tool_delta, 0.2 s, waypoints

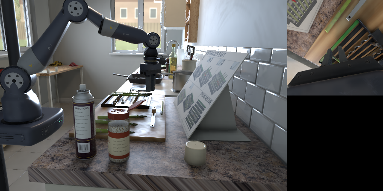R 35 206 994, 0 100 0, -62 0 -78, 22. Base. Camera 285, 0 23 97, 100 -1 0

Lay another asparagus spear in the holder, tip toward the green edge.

R539516502501500548500 B500500500
